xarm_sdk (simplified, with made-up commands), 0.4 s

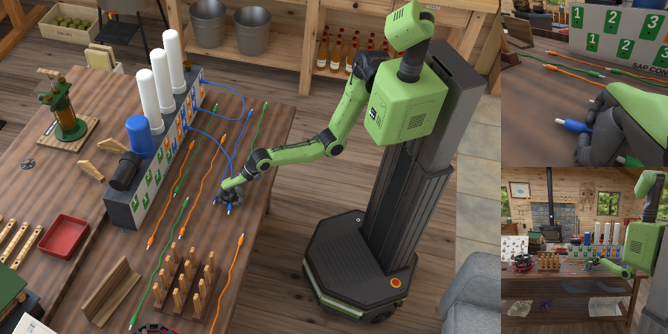R 608 -99 796, 21 41 -89, 89 -45 0, 9, tips 17 30 106, 18 65 108, 6 43 74, -10 40 66. Base. Camera 909 977 2345, -22 -61 -76, -94 33 0
arm.set_servo_cartesian([608.4, -99.1, 796.5, 179.9, -27.5, 63.2])
arm.set_gripper_position(76)
arm.move_thumb(17.4, 30.4, 106.1)
arm.move_index(17.6, 64.6, 107.6)
arm.move_middle(6.1, 43.4, 73.9)
arm.move_ring(-10.0, 40.2, 65.8)
base.move(0.0, 0.0, 0.0)

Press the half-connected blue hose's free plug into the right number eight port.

arm.set_servo_cartesian([608.0, -99.3, 794.3, 180.1, -27.5, 63.2])
arm.set_gripper_position(18)
arm.move_thumb(17.5, 34.5, 106.1)
arm.move_index(18.2, 58.3, 107.7)
arm.move_middle(5.8, 43.7, 74.5)
arm.move_ring(-10.0, 40.3, 65.8)
